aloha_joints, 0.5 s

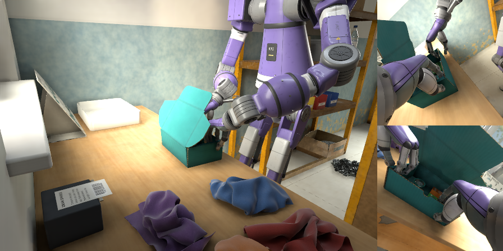R joints 12 23 -52 105 -30 -61 67, 368 -56 803, 24 1 -97, 97 -1 24, 24, tips 15 27 125, 21 67 126, 4 67 126, -13 67 121. L joints 49 37 -67 69 111 -53 -90, 408 102 803, 0 -21 -98, 2 98 -21, 4, tips 13 -34 124, 27 -52 125, 3 -54 125, -12 -56 121. Torso joints 528. Base. Camera 932 722 1155, -51 -79 -33, -84 54 2
[0.855, 0.638, -1.168, 1.199, 1.936, -0.917, -1.569, 0.04, 0.013, -0.034, 0.124, 0.027, -0.052, 0.125, 0.003, -0.054, 0.125, -0.012, -0.056, 0.121, 0.205, 0.407, -0.900, 1.838, -0.520, -1.060, 1.171, 0.25, 0.015, 0.027, 0.125, 0.021, 0.067, 0.126, 0.004, 0.067, 0.126, -0.013, 0.067, 0.121, 0.528, 0.000, 0.000, 0.000]

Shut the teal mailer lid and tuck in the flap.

[0.855, 0.637, -1.167, 1.198, 1.939, -0.920, -1.574, 0.00, 0.014, -0.064, 0.112, 0.019, -0.038, 0.118, 0.005, -0.043, 0.120, -0.012, -0.051, 0.119, 0.224, 0.400, -0.893, 1.840, -0.499, -1.072, 1.150, 0.25, 0.015, 0.027, 0.125, 0.021, 0.067, 0.126, 0.004, 0.066, 0.126, -0.013, 0.067, 0.121, 0.528, 0.000, 0.000, 0.000]
